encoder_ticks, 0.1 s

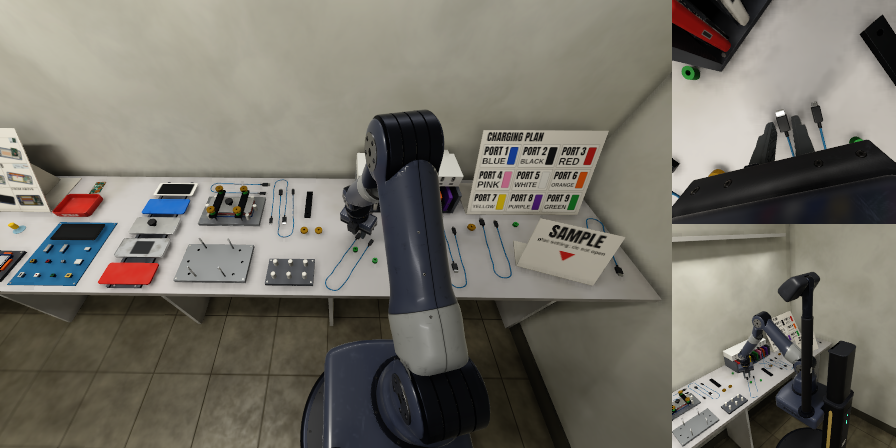R joints -12 55 87 -14 31 55, 549 73 806, 15 -10 -98, -54 -84 0, 24. Torso joints 523. Base. Head 0 52. Camera 17 154 1541, 61 0 -79, 0 -100 0
1916,2677,3037,1892,2402,2679,24,523,0,0,2048,2048,2640

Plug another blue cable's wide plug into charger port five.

1916,2684,3038,1891,2392,2685,24,523,0,0,2048,2046,2639
